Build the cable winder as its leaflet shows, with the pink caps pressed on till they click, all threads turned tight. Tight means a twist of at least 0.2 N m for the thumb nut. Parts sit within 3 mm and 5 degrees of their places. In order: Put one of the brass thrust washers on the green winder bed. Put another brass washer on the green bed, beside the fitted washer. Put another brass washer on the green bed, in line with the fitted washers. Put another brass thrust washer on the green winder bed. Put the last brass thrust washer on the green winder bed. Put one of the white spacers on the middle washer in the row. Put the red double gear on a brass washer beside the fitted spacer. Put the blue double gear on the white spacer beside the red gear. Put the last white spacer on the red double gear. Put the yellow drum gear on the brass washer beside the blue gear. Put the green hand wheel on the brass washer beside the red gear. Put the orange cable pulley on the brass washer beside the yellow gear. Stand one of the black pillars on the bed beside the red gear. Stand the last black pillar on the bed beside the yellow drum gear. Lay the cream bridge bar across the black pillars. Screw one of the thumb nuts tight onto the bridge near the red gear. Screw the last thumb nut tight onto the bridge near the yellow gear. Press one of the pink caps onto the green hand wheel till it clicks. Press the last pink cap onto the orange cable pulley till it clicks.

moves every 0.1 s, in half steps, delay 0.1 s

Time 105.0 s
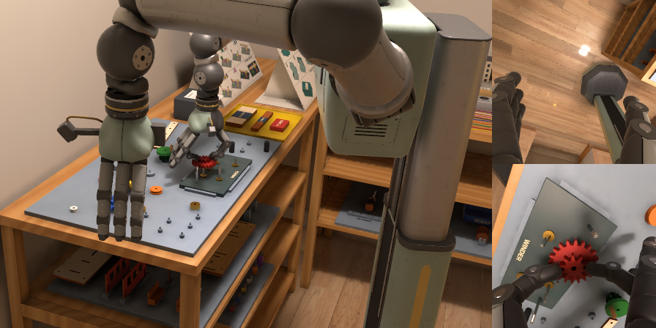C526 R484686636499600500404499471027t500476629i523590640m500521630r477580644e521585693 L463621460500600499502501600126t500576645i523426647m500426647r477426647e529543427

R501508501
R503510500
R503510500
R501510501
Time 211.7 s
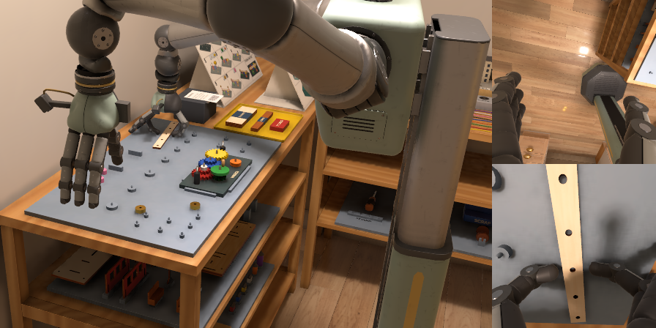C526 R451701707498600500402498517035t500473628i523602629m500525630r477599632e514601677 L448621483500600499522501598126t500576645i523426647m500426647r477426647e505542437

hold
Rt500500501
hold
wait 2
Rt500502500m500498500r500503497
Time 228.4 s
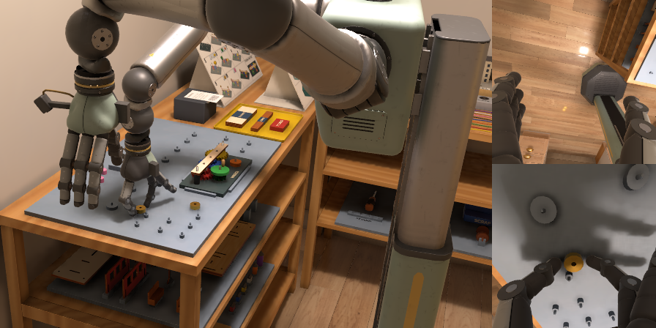C526 R449697589502600504555496584030t500475645i523601631m500522647r477598633e488583634 L448621483500600499522501598126t500576645i523426647m500426647r477426647e505541437

Rt500505500m500495500
Rt500505500m500495500
Rt500501500m500497499r500504496
Rt500503499i500501499m500494498r500502498
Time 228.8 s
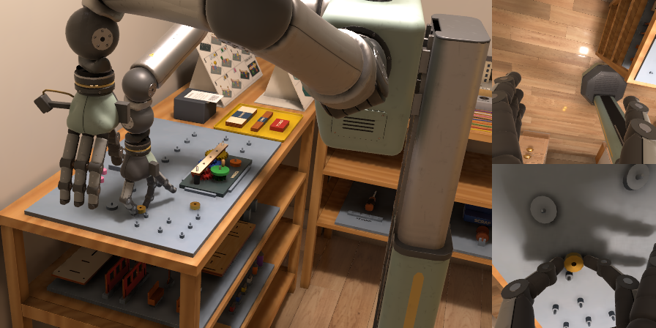C526 R449697589502600504555496584023t500479645i523599632m500519647r477598633e488583634 L448621483500600499522501598126t500576645i523426647m500426647r477426647e505541437

Ri500499501m500494497r500499500
Rt500505498i500498502m500492497r500499501
Ri500498502m500493498r500499501
Ri500498502
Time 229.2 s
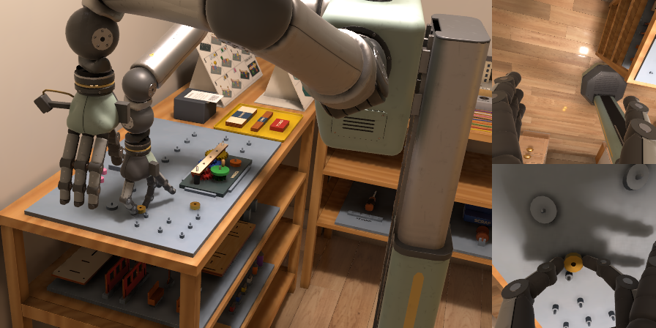C526 R449697589502600504555496584022t500479645i523597634m500518646r477595636e488583634 L448621483500600499522501598126t500576645i523426647m500426647r477426647e505541437

hold
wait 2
R503498502
hold
hold
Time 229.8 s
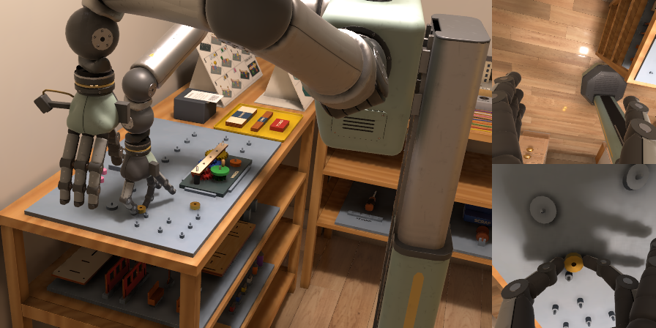C526 R449697589502600504555496584022t500479645i523595635m500518647r477595636e488583634 L448621483500600499522501598126t500576645i523426647m500426647r477426647e505541437

R503492502i500499501r500499500
R503482502
R503460502
R507440504500496500500r500496502
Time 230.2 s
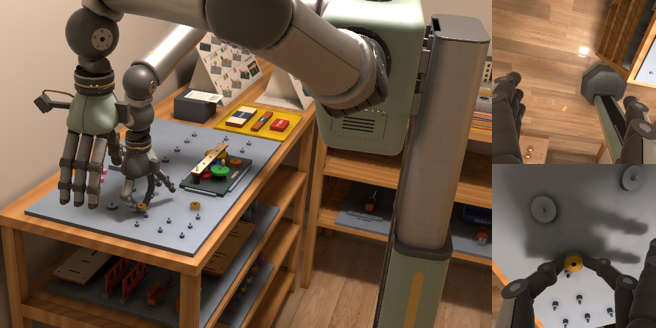C526 R449694589502600504555496584022t500479645i523595636m500518647r477594636e488582635 L448621483500600499522501598126t500576645i523426647m500426647r477426647e505541437

R516426516500484500500r500495503
R529426530500470500500
R544444551501450498500
R559464569501432498500
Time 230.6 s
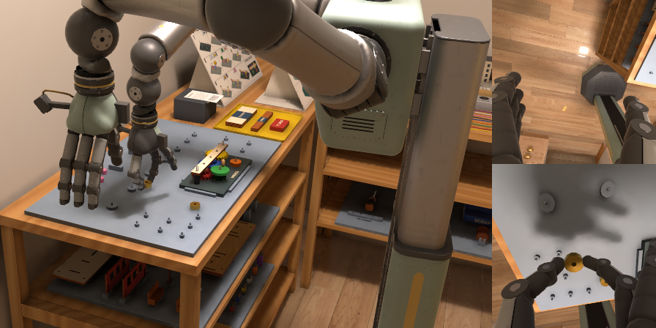C526 R455678595501600505534495594022t500479645i523594636m500518647r477589639e492569644 L448621483500600500522501598126t500576645i523426647m500426647r477426647e505541437

R571482580500418500500
R574494584498414499500
R575500585499412497500
R573500581501416498500e555490580
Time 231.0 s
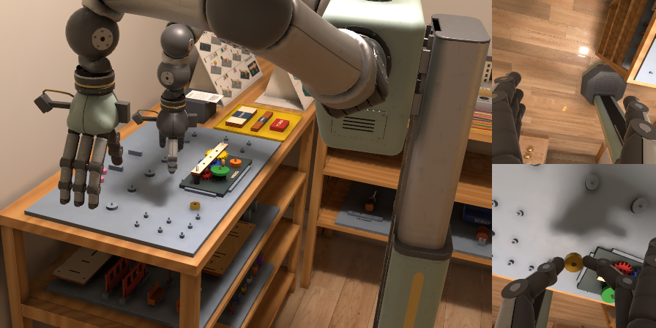C526 R468676611499600504481496598022t500479645i523594636m500518647r477589639e499562658 L448621483500600500522501598126t500576645i523426647m500426647r477426647e505541437

R562504568500428500500e554512578
R550510554500444500500e547530566
R531514534501466498500
R515512518501484498500
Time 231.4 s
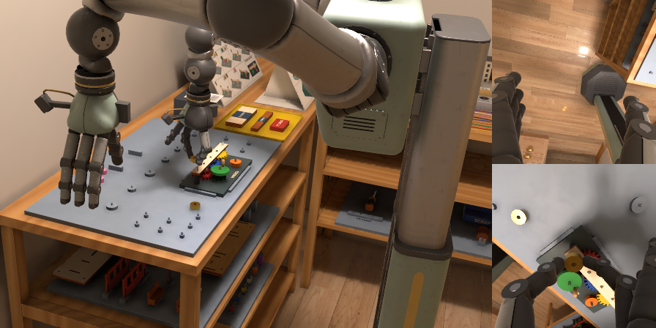C526 R480678624497600503437496578022t500479645i523594636m500518647r477589639e511563674 L448621483500600500522501598126t500576645i523426647m500426647r477426647e505542437

R506508506500494500500
hold
hold
hold
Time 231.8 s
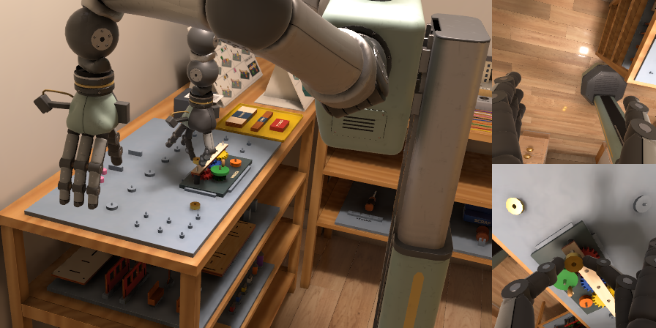C526 R481679625497600503434496575022t500479645i523594636m500518647r477589639e513565677 L448621483500600499522501598126t500576645i523426647m500426647r477426647e505541437

hold
R501500498
R499502497
R499504497
R501504498
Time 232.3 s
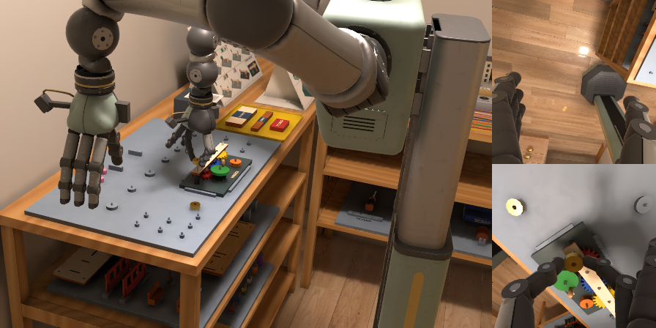C526 R480680625497600503434496575022t500479645i523594636m500518647r477589639e512565676 L448621483500600499522501598126t500576645i523426647m500426647r477426647e505541437

R503504499
R502504501
R502506501
R502506501
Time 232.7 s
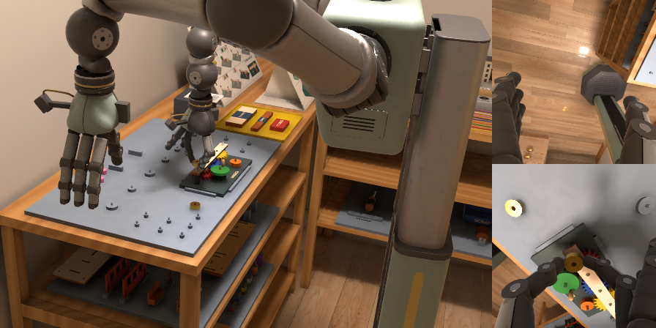C526 R480681625497600503434496575022t500479645i523594636m500518647r477589639e512566676 L448621483500600499522501598126t500576645i523426647m500426647r477426647e505541437

R502506501498498499500
R501508503497498498500
R502508504495500497500
R502508504
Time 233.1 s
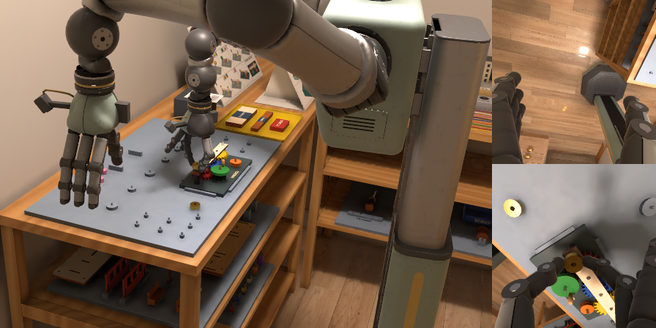C526 R480683625499600501433499574021t500479645i523594636m500517647r477589639e512568676 L448621483500600499522501598126t500576645i523426647m500426647r477426647e505541437

R501504503498500499500
R502498501500500500500
hold
hold
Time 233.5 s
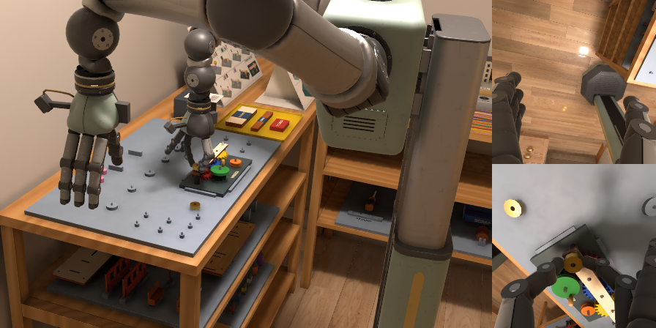C526 R480683625499600500433499574021t500478645i523594636m500517646r477589639e512568677 L448621483500600499522501598126t500576645i523426647m500426647r477426647e505541437

hold
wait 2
R503498502500506500500
R503498502500514500500
R503500502500532500500
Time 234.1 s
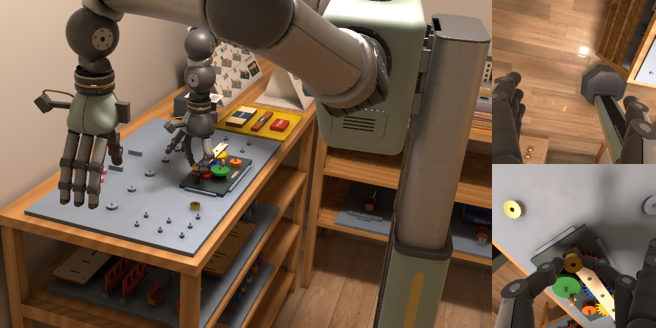C526 R480683625499600501437499578021t500478645i523594636m500517646r477589639e512568677 L448621483500600499522501598126t500576645i523426647m500426647r477426647e505541437

R503500502500552500500
R503498502500576500500
R503500502500598500500
R502500504500608500500e501516503
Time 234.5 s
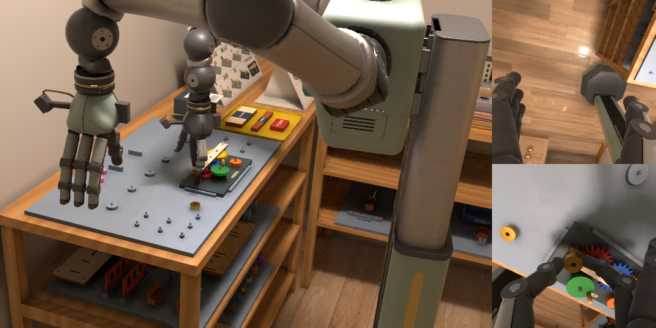C526 R480683625500600501486499599021t500478645i523594636m500517646r477589639e513571678 L448621483500600499522501598126t500576645i523426647m500426647r477426647e505541437

R503500502500610500500
R502498501500610500500
R502500501500612500500
R503500502499612502500e504516505
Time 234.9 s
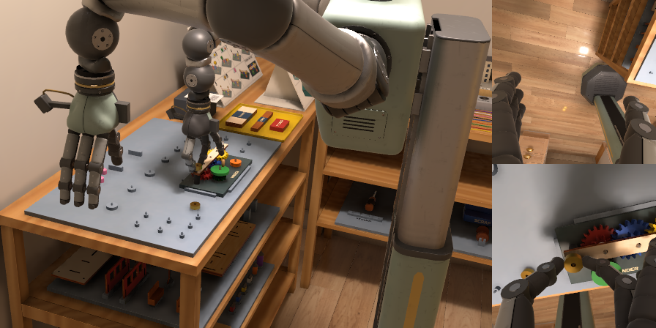C526 R480683625501600501555499584021t500478645i523594636m500517647r477589639e513574679 L448621483500600499522501598126t500576645i523426647m500426647r477426647e505541437

R503498502499612502500
R503500499498610499500
R503500499498610499500
R503498499500612500500e504514505
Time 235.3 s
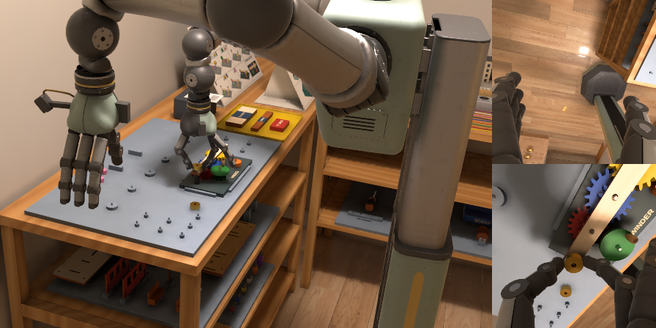C526 R481684625501600500600499505021t500479645i523594636m500518647r477589639e515579681 L448621483500600499522501598126t500576645i523426647m500426647r477426647e505541437

R503498499500610500500
R501500498500610500500
R500500500500612500500e503514502 Le496498502
R500498500499612502500
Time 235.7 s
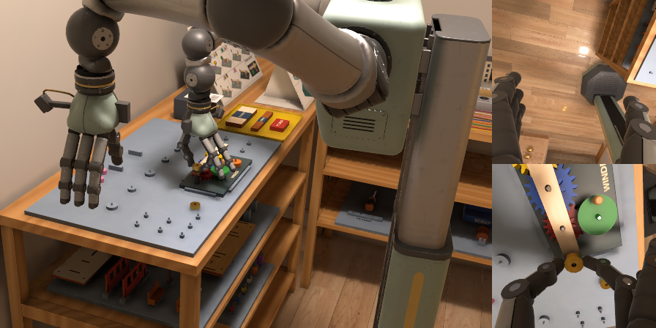C526 R481684625501600499578499438021t500479645i523594636m500518647r477589639e516581682 L448621483500600499522501598126t500576645i523426647m500426647r477426647e505542437

R500498500499610502500
R500500500500612500500
R500500500500612500500e494500494
R500498500500612500500e491488492
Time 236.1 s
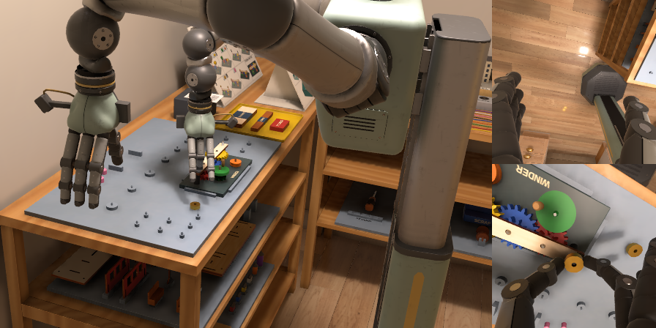C526 R481684625500600499497499400021t500479645i523594636m500518647r477589639e518584683 L448621483500600499522501598126t500576645i523426647m500426647r477426647e504541437

R499498502500612500500
R499500502500612500500e500508500
R499500502500612500500e497494498
R499498502500610500500e492490493
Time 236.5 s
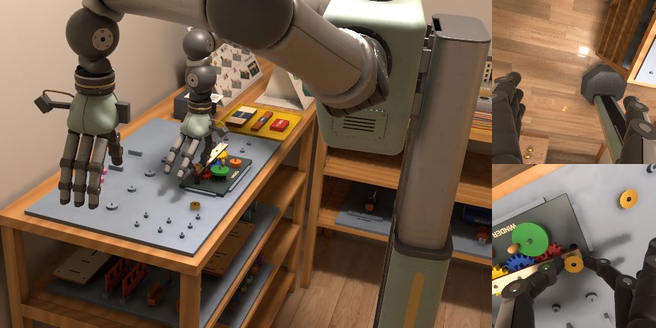C526 R481684624500600499431499427021t500479645i523594636m500518647r477589639e518584683 L448621483500600499522501598126t500576645i523426647m500426647r477426647e505542437

R499498502502612501500
R498500503502610501500e498506499
R500500504499604502500
R501498503500564500500
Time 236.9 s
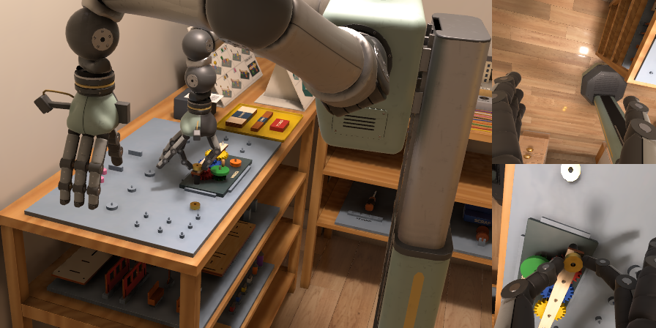C526 R480684624499600500400499510021t500478645i523594636m500517646r477589639e517585682 L448621483500600500522501598126t500576645i523426647m500426647r477426647e504541437

R502500504500524500500
R502500504
hold
Rt500504499m500496499
Rt500501500m500499500
R502500504500496500500t500499500m500501500
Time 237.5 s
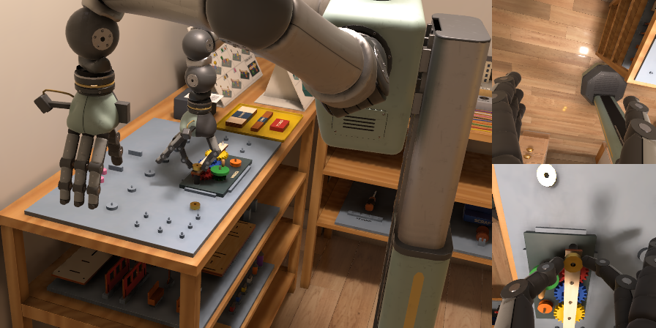C526 R480684624499600500402499520021t500478645i523594636m500517647r477589639e517585682 L448621483500600499522501598126t500576645i523426647m500426647r477426647e504541437

R502500504500488500500
R502500504500474500500t500499500m500501500
R501500503501438498500t500499500m500501500
R502500501501404498500t500497500m500503500e491488492
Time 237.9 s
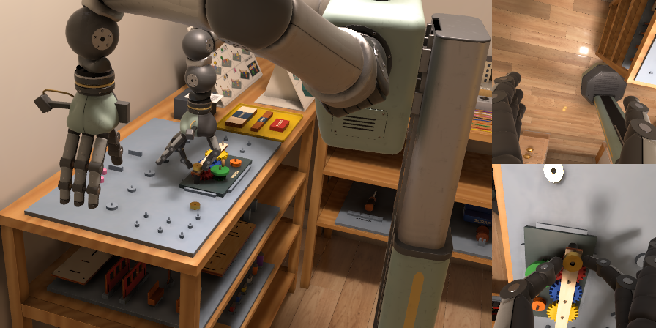C526 R480684625499600500400499505024t500477645i523594636m500518647r477589639e517585683 L448621483500600499522501598126t500576645i523426647m500426647r477426647e504541437

R503498499500390500500
R502498501500384500500i500502498m500504500r500504498e491482495
R502500501500384500500t500499500i500505496r500508494
R503498499500386500500t500501500r500510493
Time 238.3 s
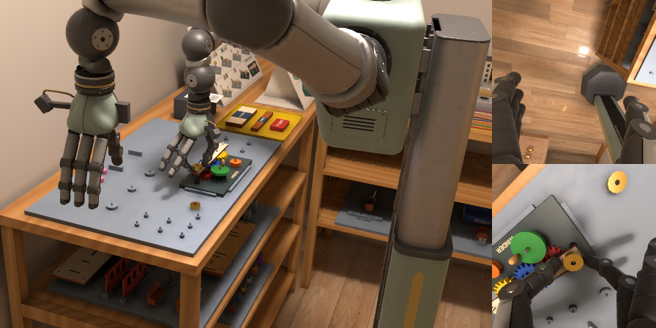C526 R480684625500600500429500430030t500474645i523594636m500522647r477591638e516582682 L448621483500600499522501598126t500576645i523426647m500426647r477426647e505542437

R503498499500386500500t500501500i500507494r500509493e492482493
R503498499502384501500i500504496
R503500499502384501500i500504496r500504497
R503500499500386500500e494486494
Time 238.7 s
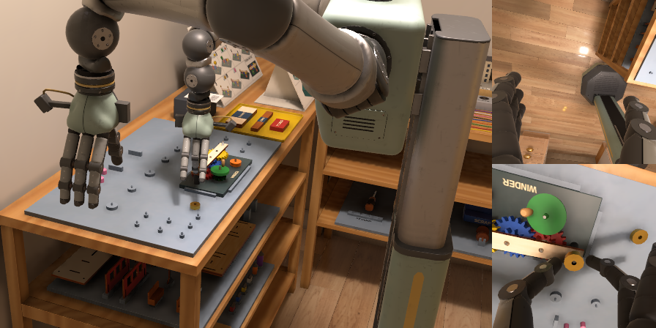C526 R480684625500600500507500400031t500475645i523598633m500523647r477601631e515578681 L448621483500600499522501598126t500576645i523426647m500426647r477426647e505542437

R502498501500386500500i500504496
R503498502500384500500e493482492
R504498500500384500500
R503498499500386500500e493480492
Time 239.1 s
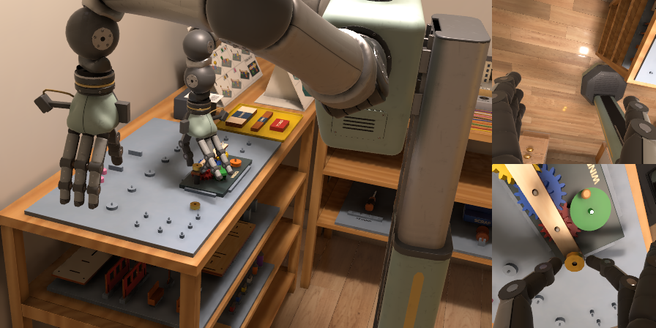C526 R481684625500600500586500449030t500475645i523597634m500523647r477603629e514574679 L448621483500600499522501598126t500576645i523426647m500426647r477426647e505542437

R502498501500386500500
R502498501500384500500i500504497
R503500502500386500500e498502499
R503500502499384502500
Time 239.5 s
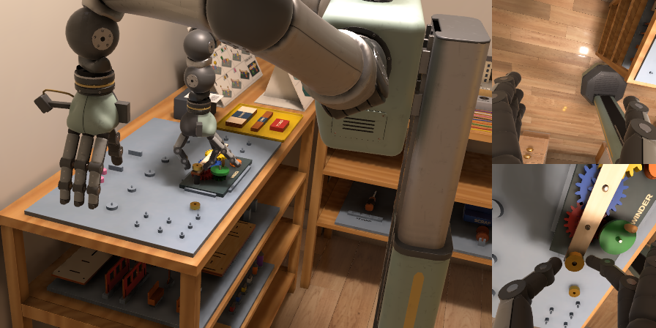C526 R481684625500600500595500532030t500475645i523598633m500523647r477602629e513571678 L448621483500600499522501598126t500576645i523426647m500426647r477426647e505542437

R503500502499386502500i500504496
R502498501500386500500e498502499
R502498501502384501500i500504497
R501500503502384501500
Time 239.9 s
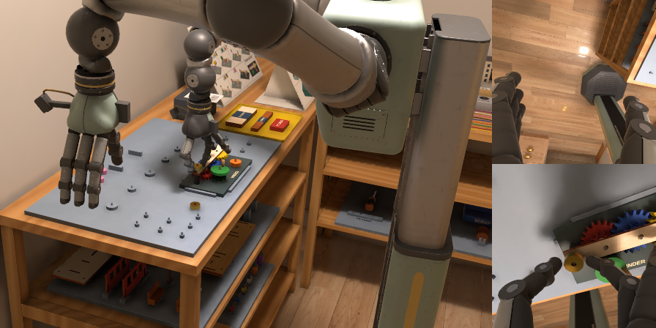C526 R481684625500600500538500593030t500475645i523599632m500523647r477602629e513571678 L448621483500600499522501598126t500576645i523426647m500426647r477426647e505541437

R502500501500384500500e501504503
R502498501500384500500i500501499
R502498504500386500500
R502498501500392500500
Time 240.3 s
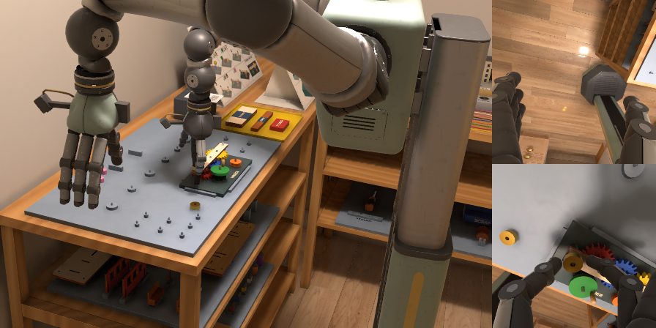C526 R480684625500600500464500593030t500475645i523603629m500523647r477602629e513571678 L448621483500600499522501598126t500576645i523426647m500426647r477426647e504541437

R502498501500434500500
R502498501500476500500
hold
hold
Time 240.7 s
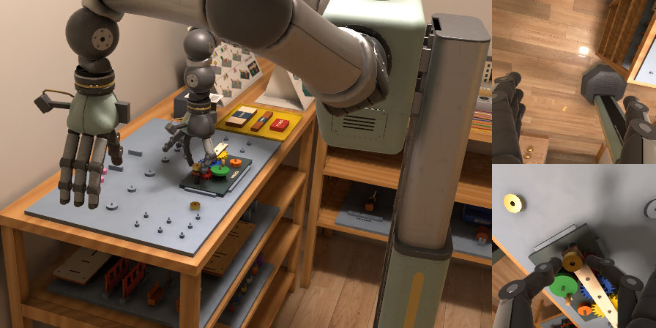C526 R480684625500600500430500571030t500475645i523602629m500523647r477602629e513569677 L448621483500600499522501598126t500576645i523426647m500426647r477426647e504541437

Rt500502500m500498500
R501498498499502502500t500505500m500495500
R502498497499504502500t500505500
R504498498500506500500t500505500m500495500
R503500499500514500500t500500499m500494500
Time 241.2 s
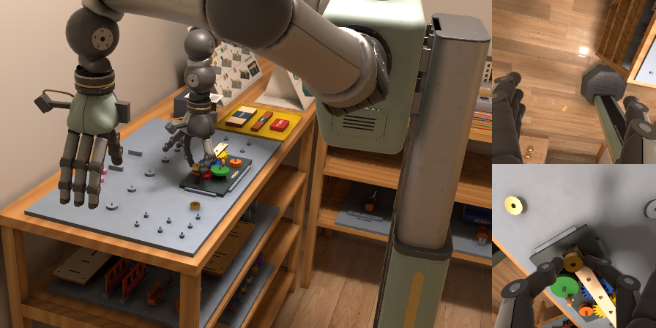C526 R481684625500600500432500573023t500479645i523602629m500519647r477602629e513569677 L448621483500600499522501598126t500576645i523426647m500426647r477426647e504541437

R502500501500528500500t500501499m500498499
R502498501500562500500t500504499i500498502m500494498r500499501
R503498502500596500500t500505499i500494505r500496503
R504500500500612500500r500495505
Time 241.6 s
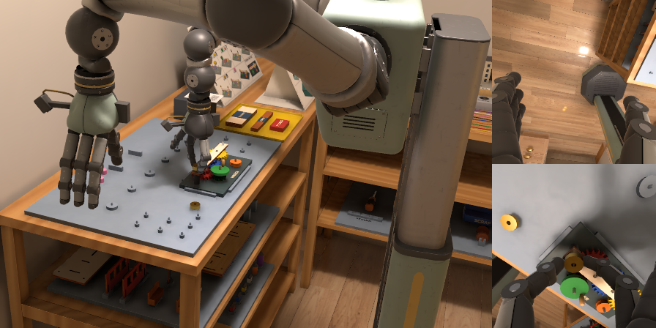C526 R480684625500600500460500592022t500479645i523602630m500518647r477602630e513571678 L448621483500600499522501598126t500576645i523426647m500426647r477426647e504541437

R504500500500614500500i500495504m500494498r500495504e502520504
R504498500500616500500i500495504r500494505
R504498500500616500500i500495504r500494504
R503500499500616500500e501514503
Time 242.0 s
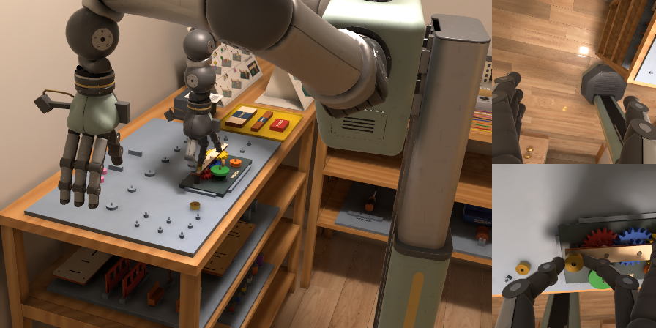C526 R481684625500600501543500590021t500480645i523595635m500518647r477596635e514575680 L448621483500600499522501598126t500576645i523426647m500426647r477426647e505542437

R504500498500618500500
R504498498499614502500i500500499r500497502
R502498497499614502500
R502498497498614499500i500499500r500497502e501514503
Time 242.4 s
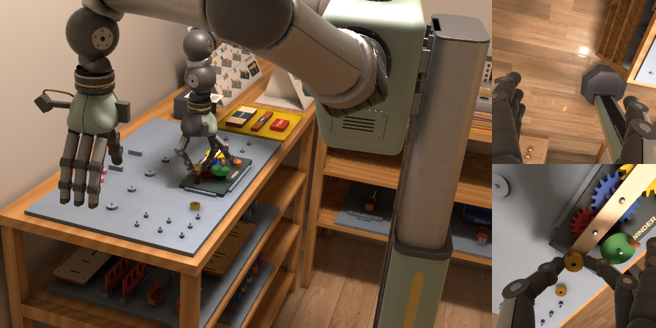C526 R481684625500600501599500516021t500479645i523592637m500518647r477590638e515580681 L448621483500600499522501598126t500576645i523426647m500426647r477426647e505542437

R501498498498618499500i500497502
R501498498500616500500
R499498497500616500500e500516500
R499498497499614502500
